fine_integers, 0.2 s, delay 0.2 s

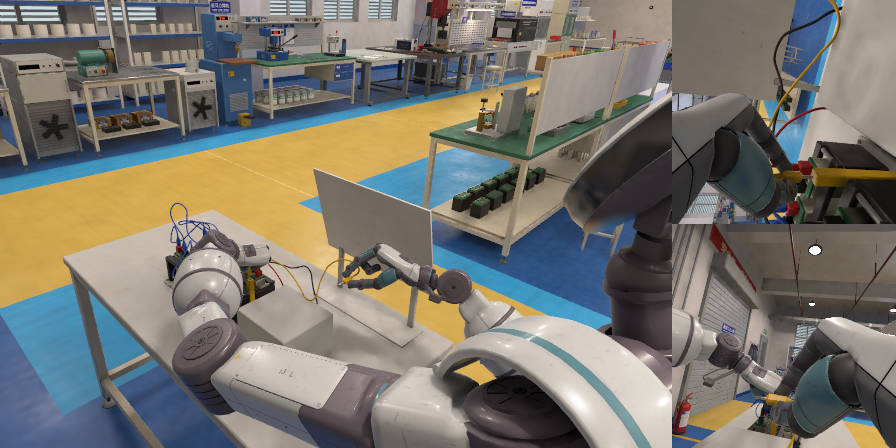R 727 -15 288, 48 70 -53, 64 13 76, 0, tips 22 43 153, 24 70 155, 9 56 79. L 1037 146 190, 69 -10 -72, 0 99 -14, 0, tips 21 -42 152, 25 -69 154, 9 -56 78. Base. Camera -108 520 920, 78 -45 -44, -49 -87 3
72692,-1531,28772,13760,23098,14930,0,2151,4316,15298,2428,7029,15497,887,5557,7862,103697,14586,19025,-648,23752,-1610,30,2113,-4179,15221,2520,-6875,15442,902,-5621,7841,0,0,0

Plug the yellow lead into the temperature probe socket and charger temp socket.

72686,-1519,28768,13759,23101,14931,7,2286,5430,14994,2643,5726,15051,888,5473,7912,103732,14550,18477,-648,23749,-1606,0,2334,-5239,14919,2650,-5860,15045,903,-5625,7833,-1,-4,2
